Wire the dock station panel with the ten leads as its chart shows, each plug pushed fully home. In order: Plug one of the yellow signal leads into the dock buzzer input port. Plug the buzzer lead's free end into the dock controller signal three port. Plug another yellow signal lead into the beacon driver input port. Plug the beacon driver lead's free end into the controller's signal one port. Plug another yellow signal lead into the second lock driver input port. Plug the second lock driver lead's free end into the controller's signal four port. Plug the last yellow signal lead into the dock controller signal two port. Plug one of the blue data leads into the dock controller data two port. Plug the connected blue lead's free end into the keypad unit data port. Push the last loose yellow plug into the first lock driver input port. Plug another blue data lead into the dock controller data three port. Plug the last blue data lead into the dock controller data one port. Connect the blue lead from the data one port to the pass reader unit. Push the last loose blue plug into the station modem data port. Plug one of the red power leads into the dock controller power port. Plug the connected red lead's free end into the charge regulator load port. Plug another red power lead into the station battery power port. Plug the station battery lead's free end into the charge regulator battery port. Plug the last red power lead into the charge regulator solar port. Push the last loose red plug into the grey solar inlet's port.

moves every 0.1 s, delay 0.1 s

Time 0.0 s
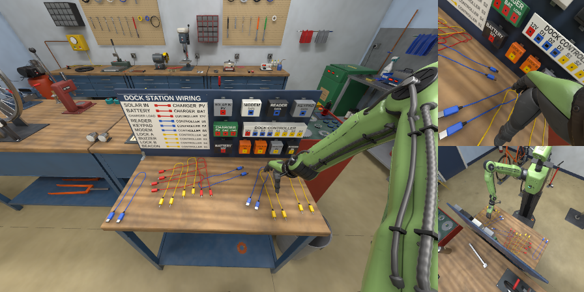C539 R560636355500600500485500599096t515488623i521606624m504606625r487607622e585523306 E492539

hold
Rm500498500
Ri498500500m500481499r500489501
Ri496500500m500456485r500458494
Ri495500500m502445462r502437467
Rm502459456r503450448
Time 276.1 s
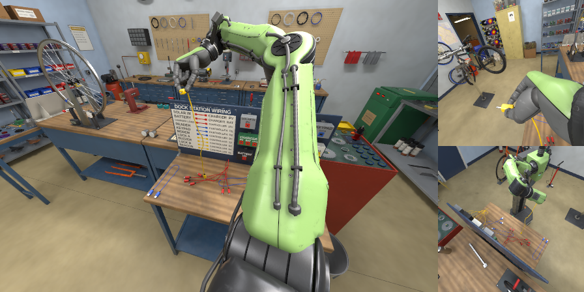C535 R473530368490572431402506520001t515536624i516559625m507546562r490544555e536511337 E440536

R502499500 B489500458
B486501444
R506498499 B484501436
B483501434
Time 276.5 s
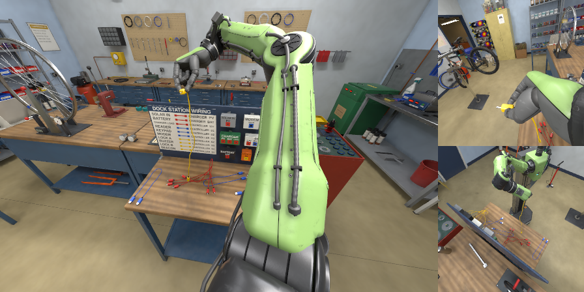C535 R473530368490572431402506520001t515536624i516559625m507546562r490544555e532511337 E440536

B484501439
B487501447
B490500460
B494500476
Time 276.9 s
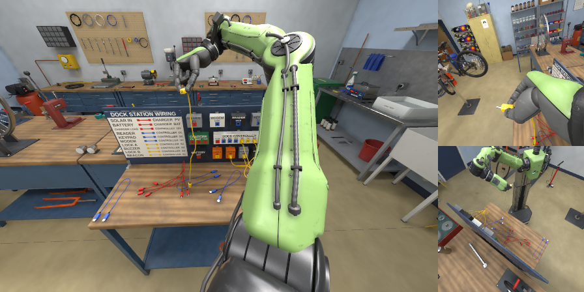C535 R473530368490572431402505520001t515536624i516559625m507546562r490544555e533511337 E440536

R497501500
R495501499
hold
hold
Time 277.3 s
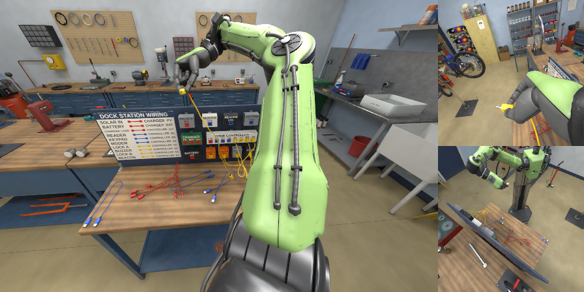C535 R473530368490572431402506520002t515536624i516559625m507546562r490544555e536511336 E440536

hold
hold
hold
hold
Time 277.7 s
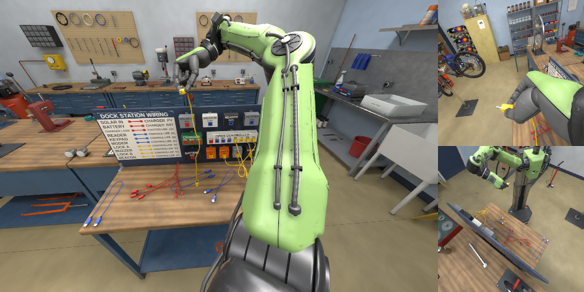C535 R473530368490572431402505520002t515536624i516559625m507546562r490544555e536511337 E440536

hold
hold
hold
hold
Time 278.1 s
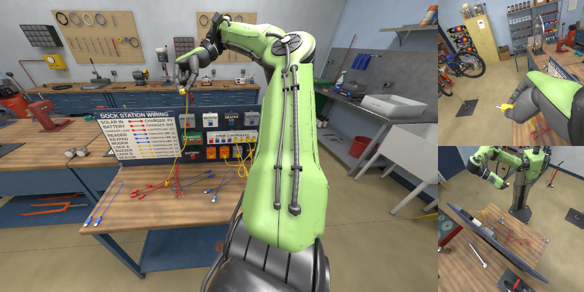C535 R473530368490572431402506520002t515536624i516559625m507546562r490544555e536511336 E440536

hold
hold
hold
hold
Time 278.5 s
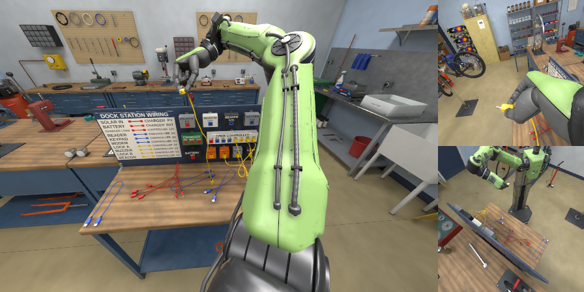C535 R473530368490572431402506520002t515536624i516559625m507546562r490544555e536511336 E440536

hold
R497501493500497501500
R494503484501494502500
R491504476501491502500
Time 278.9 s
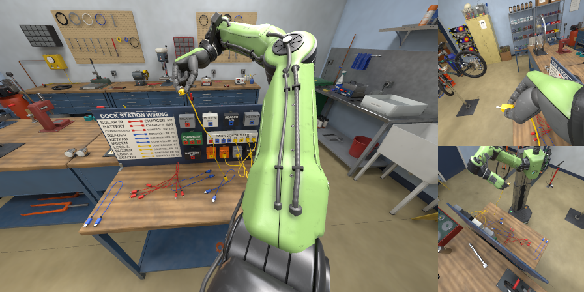C535 R472531365491572431402504517002t515536624i516559625m507546562r490544555e536511336 E440536

R489506470501490503500t502519492i504480492m499499501r500500501
R490511470500490503500
R493517475499491502500t502521491i504478490
R496526487496493500500t503525489i503473487
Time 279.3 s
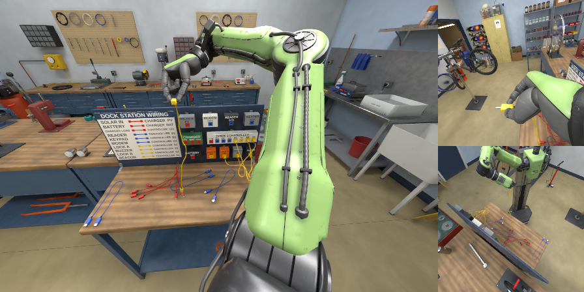C535 R468534354499573431400501502000t514537623i518559626m506545562r490544556e540510335 E440536

R499533497492496499500t504524490i502474488
R500536501491498499500t505518493i502480492
R501536503491499498500i502481492
R504533507491502498500
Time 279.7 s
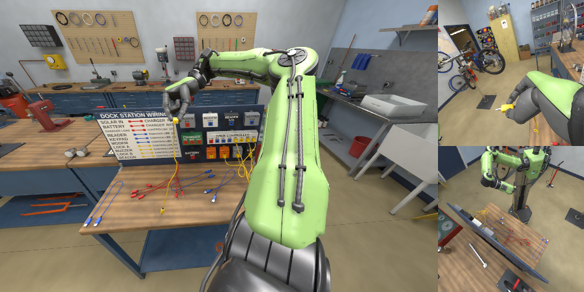C535 R468549351504565424400502496000t513537623i520558626m506545563r490544556e541517339 E440536

R508530512491504498500t506519493
R512526518492505498500
R516524523493506499500
R517523524494507499500
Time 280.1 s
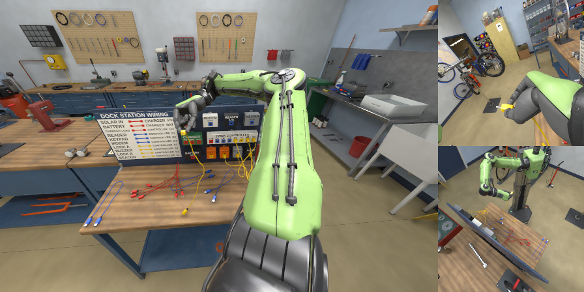C535 R472561357501554416400504502001t515536624i516559625m506545563r490544556e541527344 E440536

R516523522495507499500t503522491i504479491
R516523520497507499500t503526488i505475488
R516523518498506499500t503525489i505476489
R513518514499505499500t502522491i503479491
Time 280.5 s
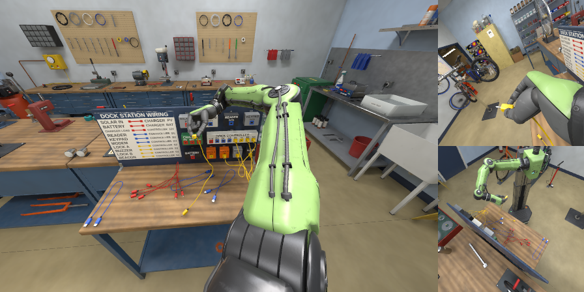C535 R479571367492547412401506513001t515536624i516559625m506545563r490544556e543536346 E440536

R510513509499503500500t503521492i504480492
R505506504500501500500t502519492i503481492
hold
Ri503481492
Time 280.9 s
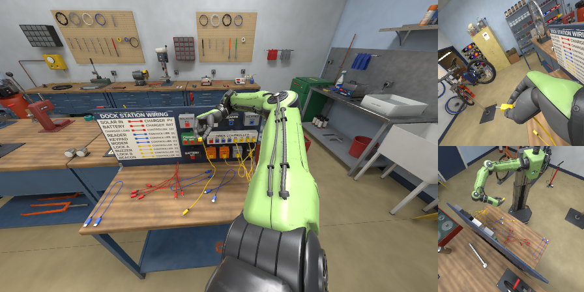C535 R483576370488546412402506517001t515536624i516559625m506545563r490544556e544540347 E440536

hold
hold
hold
hold
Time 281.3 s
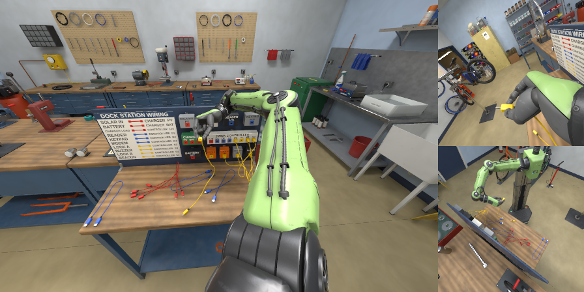C535 R483576370488547412402507517001t514536623i518559625m506545563r490544556e544540347 E440536

hold
hold
hold
Rt504519493
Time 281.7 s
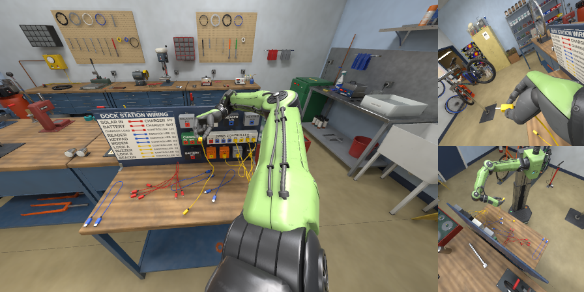C535 R483576370488547412402507517001t514536623i518559625m506545563r490544556e544540347 E440536

hold
hold
hold
hold
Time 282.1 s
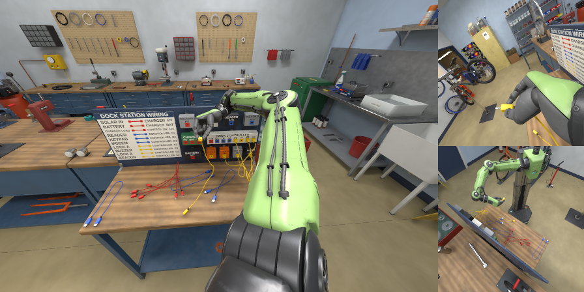C535 R483576370488547412402507516001t514536623i518559625m506545563r490544556e544540347 E440536

hold
Rt505520492
hold
hold
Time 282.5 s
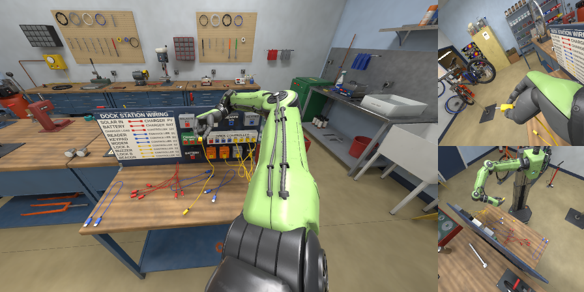C535 R483576370488547412402507517001t515536623i518559625m506545563r490544556e544540347 E440536

hold
hold
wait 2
R495508506501506501500
R489518514502513502500
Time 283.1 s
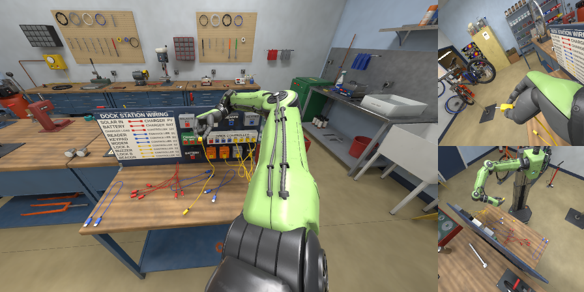C535 R482576371487547413402506518001t515536623i518559625m506545563r490544556e544540347 E440536

R484527522503519502500
R480534529504524502500t505524490i502477489
R479537532504527501500t506528487i503473486
R480536532504527500500t507532484i505469483
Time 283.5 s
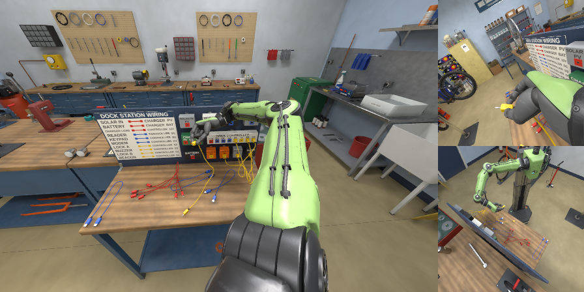C535 R474589381460550423412502547001t515536623i517558625m506545563r490544556e547547347 E440536

R483535531504527499500t507536481i506466481
R486534530504527498500t506539478i508463478
R489533529504526497500t505541476i509462476
R492531527504526497500
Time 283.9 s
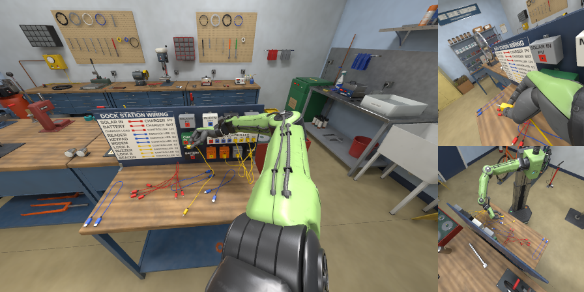C535 R466604395435554446436500577000t518536623i516558625m506545563r490544556e551554346 E440536

R496529525503525496500t504540476
R500527522503525496500
R502525519504524495500
R505523515504523495500
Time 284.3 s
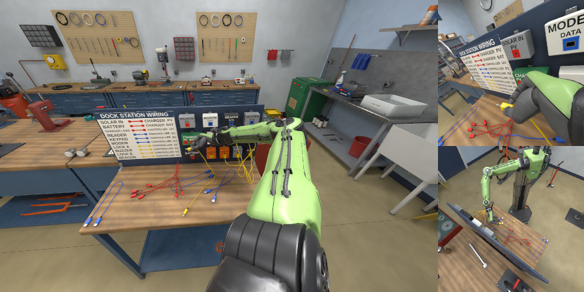C535 R465617407424560475468499595000t518537623i516559625m506545563r490544556e553559346 E440536

R508521512504523495500
R511519510504523495500t503539477i509460475
R514515508505522495500t502533483i508465481r500500499
R518511506506522495500t501527488i506471486m500501499
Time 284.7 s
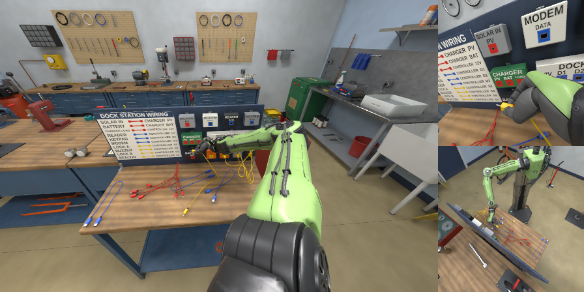C535 R469626413425566505502495600000t518537623i516559625m506545563r490544556e554561345 E440536

R522507505507523495500t499519492i504478491
R526503505507523496500t499518493i504480492
R529498506508524497500t500523490i505476489
R533494506509524497500t502527488i504471486m500500501r500500501e501501500
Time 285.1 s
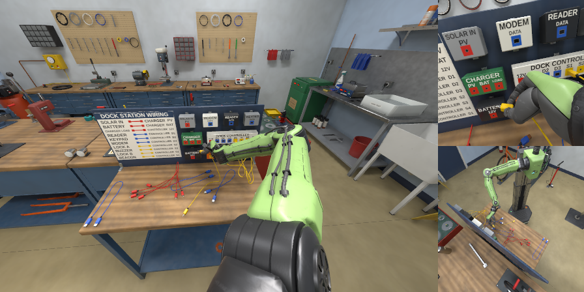C535 R479629417437568536535484592001t515536623i518559626m506546562r490544555e555564344 E440536

R536490505509525497500t504530485i505468483
R538486505510526498500t506534482i508464480
R540484506510526499500t506538479i508461476
R541483506509526500500t507539477i509460474
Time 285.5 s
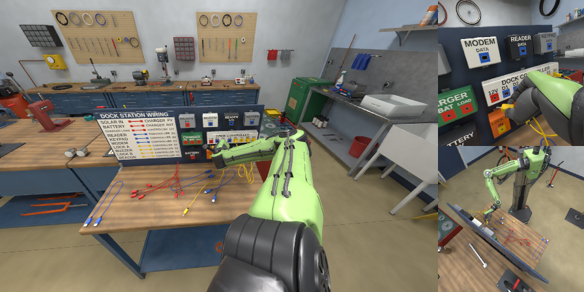C535 R496624421458563566566471569000t514537623i516559625m506546562r490544556e557567343 E440536

R542483506508527500500
R543485505507527501500
R542488504505527503500
R540492504503527504500
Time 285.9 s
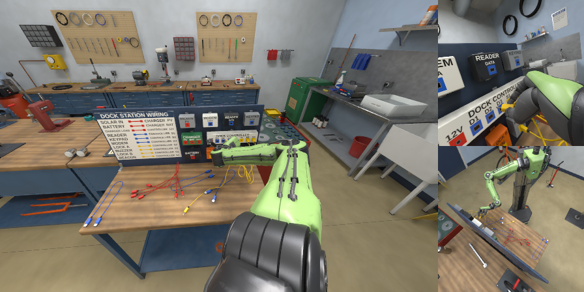C535 R515617424488555583587466535000t514538623i516559625m506546562r490544556e559575341 E440536

R538499502500527505500
R533505501497526506500
R526513503493525509500
R518518506491521511500t506535480i508461476
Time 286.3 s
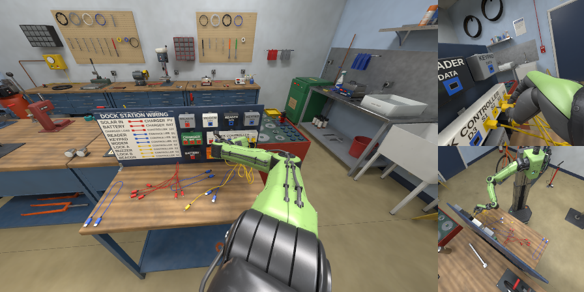C535 R532618425516557580597475499000t514538623i516559625m506546562r490544556e555587339 E440536

R509517512492512510500t505529486i506467483r500500499
R503512515495504507500t506533483i507464479
R501506510498500504500t507536480i508461476
Rt507538478i508459474
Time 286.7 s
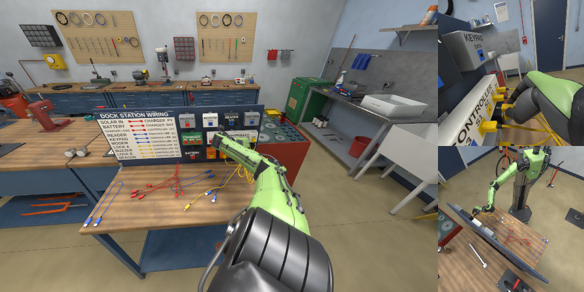C535 R536625430520568571598487485000t514537623i516559625m506546562r490544555e545595340 E440536

Rt506533483i507464480
Rt505525489i505471486m500500498
Rt504518493i504478491
R499499503498496497500t503516494i503480492m500500499
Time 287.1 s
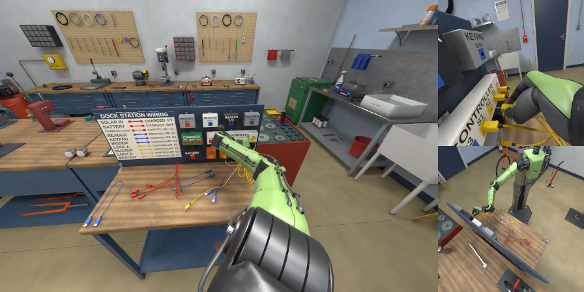C535 R535625430519568571598488486001t514537623i516559625m506546561r490544555e544595340 E440536

R499498506496492495500i503481492m500500501
R499498506497494497500
R500499505499498500500
R499499505500500502500
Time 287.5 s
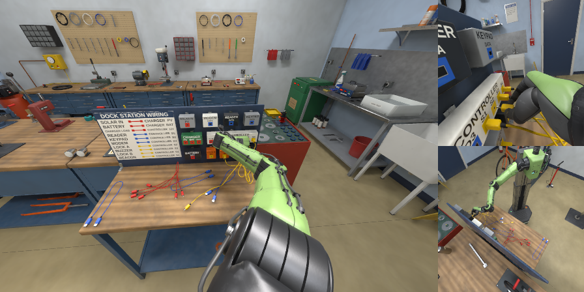C535 R535625432516570569598483494002t515536624i516559625m506546562r490544555e545594341 E440536

R499500504i503482493r500500501
R500500503500500501500
R500500503500500501500t503517494
hold
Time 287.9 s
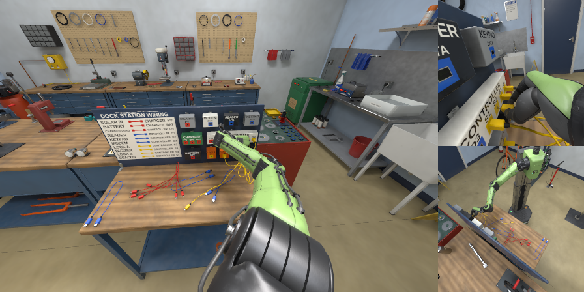C535 R535625434515571569599485494002t514536623i516559625m506546562r490544556e543594341 E440536

Rt504518493i504480492
Rt504523491i504476490
R500500501t504526488i505473487
Rt504529486i503469484
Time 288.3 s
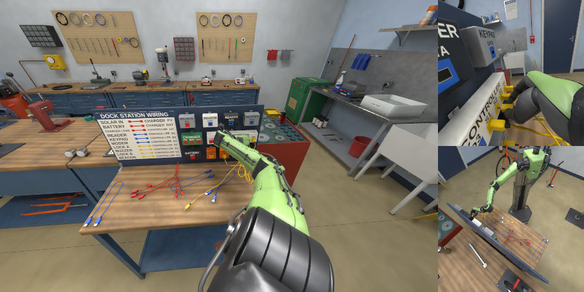C535 R535625434515571569599486494001t515536623i519559626m506546562r490544556e543594341 E440536

Rt506532484i505466481
hold
hold
Rt506527488i506471486
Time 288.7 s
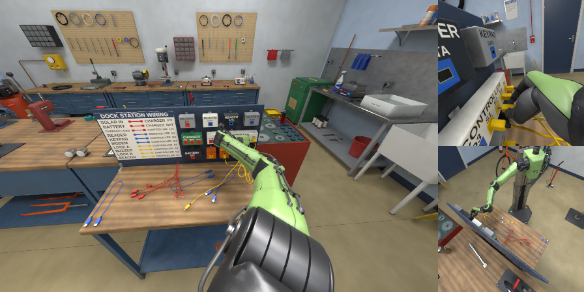C535 R535625435514571569599486494001t514537623i516559625m506546562r490544556e543594341 E440536

Rt505520492i504479491r500500499
R500500500500501501500t505518493i504480492
R500500501500503503500t505522491i504476489
R500500502499504504500t505525488i503472486
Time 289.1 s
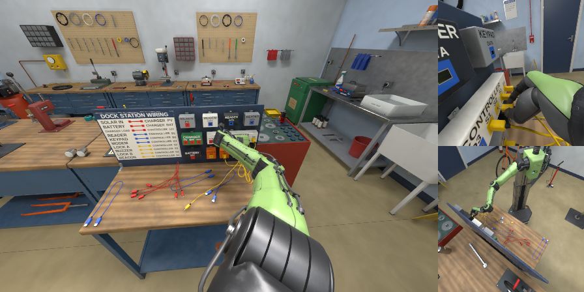C535 R535625434515571569599487493001t515537623i519559626m506546562r490544555e543594341 E440536

R499500503499504504500t505529486i503469483r500500501
R499500503499504504500t507533483i506466481
R499501504500503504500t509536480i508463478
R500501505500502504500t509536481
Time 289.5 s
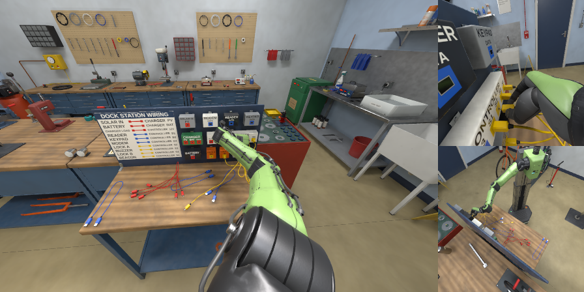C535 R535625435514573567599493487000t512537623i516559625m506546562r490544556e539594343 E440536

R500501506500502503500
R499501505499502503500
R499500505499502503500
R499501506500502503500
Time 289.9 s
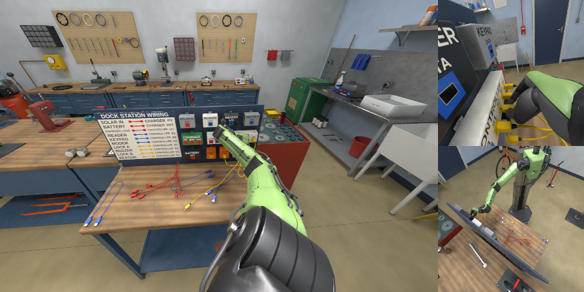C535 R534624437513574566599497484000t512537623i516559625m506546562r490544556e536594344 E440536

R499502507500501503500
R499502507500501503500
R499502508500500503500t512535481
R499503508
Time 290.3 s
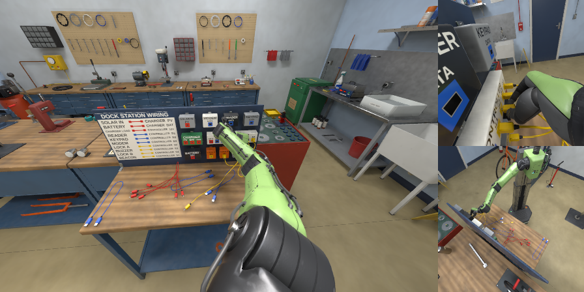C535 R534624438512575566598502481000t510538623i516559625m506546562r490544556e534593345 E440536

hold
hold
Rt513534481i508464479
hold
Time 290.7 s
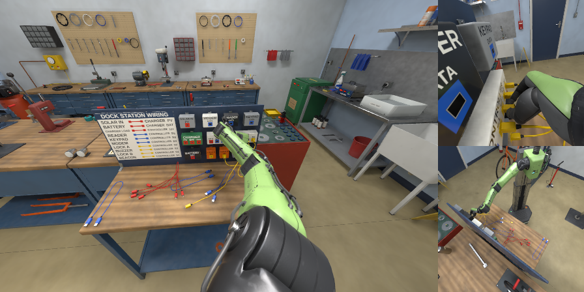C535 R534624439511575566598502481000t511538623i516559625m506546562r490544556e533593345 E440536

hold
hold
hold
hold
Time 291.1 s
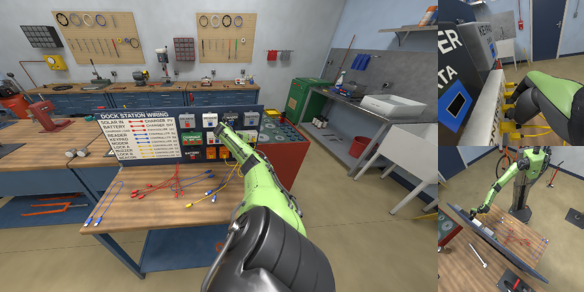C535 R534624439511575566598502481000t511538622i516559625m506546562r490544556e533593345 E440536

hold
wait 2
R500502502501497497500t511526488i506471486
R500502499501494493500t504509497i502489497
R500502499501496495500t499500500i500501500
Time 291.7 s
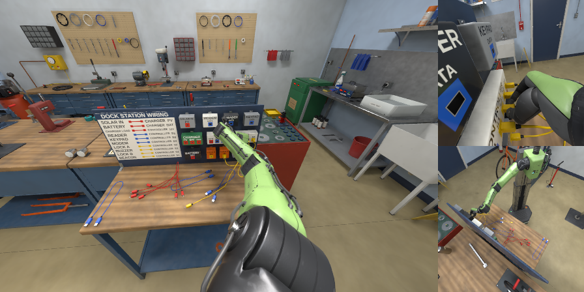C535 R534624438511574566599500483000t512538623i516559625m506546562r490544556e535593345 E440536

R500501499t499498500i500502500
Rt499497499i499503499
R499498498500500499500t499496499i499503499
R497490492500501498500t501493501i499505500m500501503r500498504
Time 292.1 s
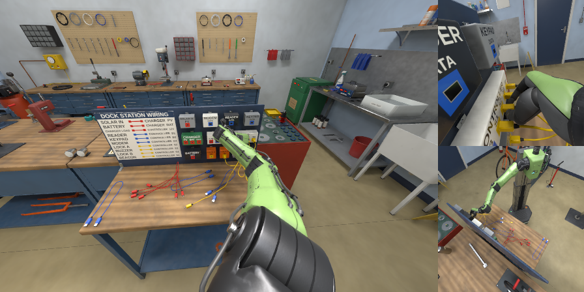C535 R534625437512573567599496486004t512535623i516563625m506546562r490544556e537594343 E440536

R495481485501503496500t503492502m500499504r500497506
R491474476504502493500t503495502i500501501m500499505r500497507
R485474469507499491500i500499500m500498508r500499505
R479487471511492492500m500500505r500500504
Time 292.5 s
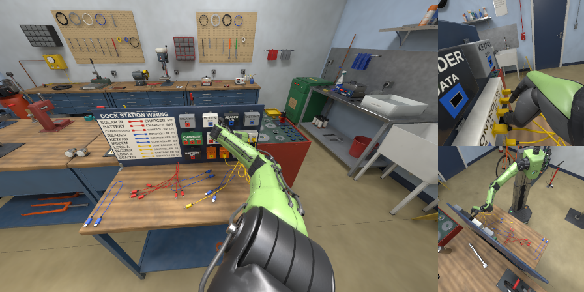C535 R532617431518570569598490484014t514528624i515568626m506545566r490541562e541592342 E440536

R474501474513484494500t501497500i500502499m500501504
R471502470511480494500i500502500m500500502
R472498464506480492500m500500502
R478496467503485492500
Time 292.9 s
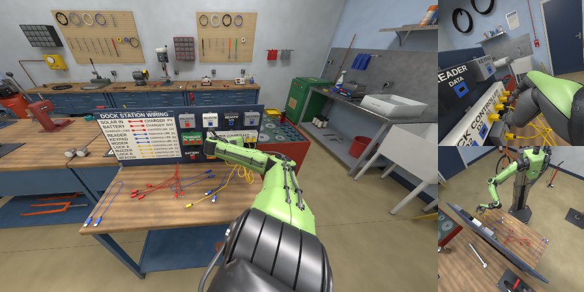C535 R521614419509555583598481501017t515525624i515569625m506545572r490541565e553589339 E440536

R485496476501491494500m500500502
R492497488500496497500
R497500497
hold
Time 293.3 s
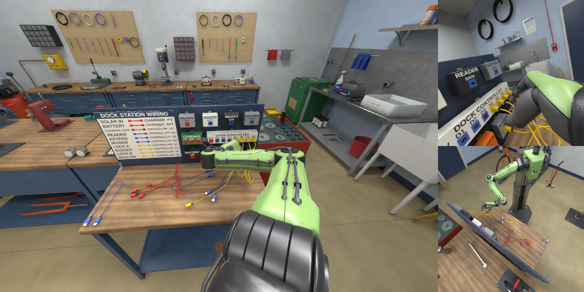C535 R515611408501552585595472516017t515524624i515569626m506544574r490541566e557582340 E440536

hold
hold
hold
B502500504
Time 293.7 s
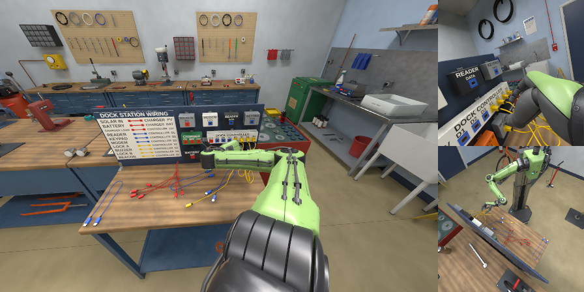C535 R514611408501552585595472516017t515524624i515569626m506544574r490541566e557582340 E440536

B509500514
B519500528
R496500501499499500500 B529501544
B537502558
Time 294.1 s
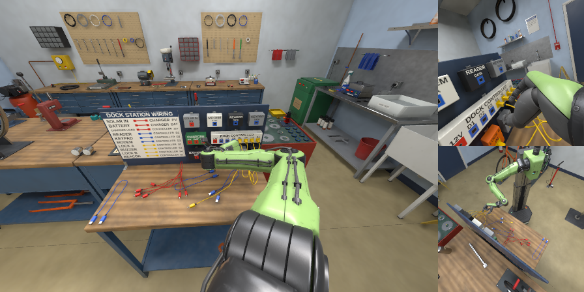C535 R514611408501552585595473516017t515524624i515569626m506544574r490541566e555582340 E440536

R495500501 B543503566
B547503571
B548504572
B548504573
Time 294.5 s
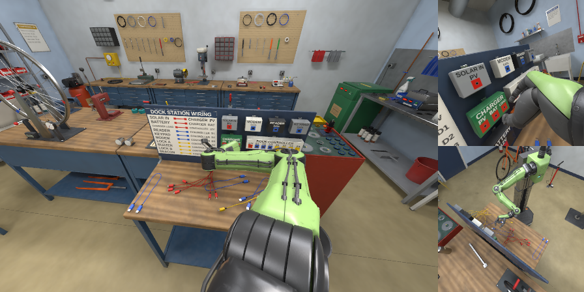C535 R514613408500553585595473517017t515524624i515569626m506544574r490541566e557583339 E440536

B546503568
B541503560
B534502550
B526502537
